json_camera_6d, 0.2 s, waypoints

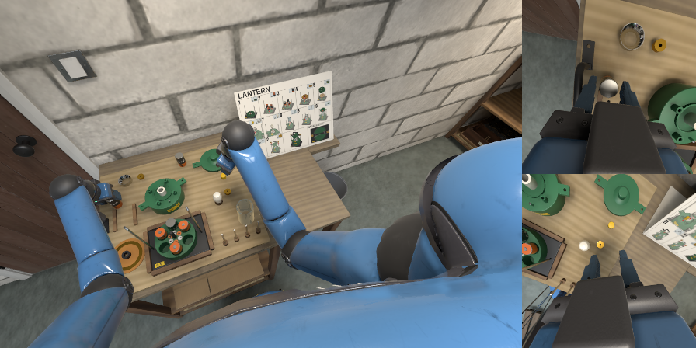R -103 -28 751, -22 27 94, 51 -79 35, 38. L -545 88 832, -13 22 97, 94 -29 19, 45. Base. Camera 815, 0 -56 -83
{"right": {"position": [-0.103, -0.028, 0.751], "rotation": [-0.834, -0.551, -0.038, 0.506, -0.789, 0.348], "gripper": 0.038}, "left": {"position": [-0.545, 0.088, 0.832], "rotation": [-0.320, -0.931, 0.173, 0.939, -0.287, 0.192], "gripper": 0.045}, "base": [0.000, 0.000, 0.000]}

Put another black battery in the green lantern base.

{"right": {"position": [-0.103, -0.028, 0.751], "rotation": [-0.834, -0.551, -0.038, 0.506, -0.789, 0.348], "gripper": 0.038}, "left": {"position": [-0.545, 0.088, 0.832], "rotation": [-0.320, -0.931, 0.174, 0.939, -0.287, 0.192], "gripper": 0.028}, "base": [0.000, 0.000, 0.000]}
